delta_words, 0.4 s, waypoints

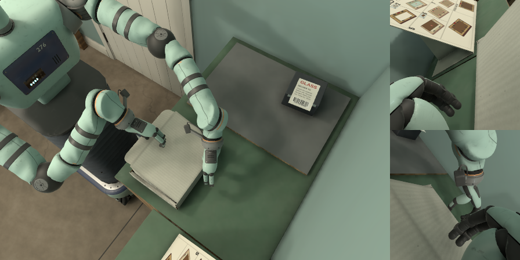R -171 804 358, 12 99 -6, 90 -13 -40, 43, tips 12 11 104, 18 67 105, 3 67 105. L -1 875 264, 0 99 -10, 2 10 99, 42, tips 12 -12 104, 18 -67 105, 3 -67 105. Base. Camera 925, -5 90 43, 100 5 0

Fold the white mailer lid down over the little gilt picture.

R right 14 down 17 near 12 tipnear 3 tipright 7 close 3t500502500i500500500m500500500 L left 1 down 1 near 1 tipaway 0 open 1t501500500i500500500m500500500
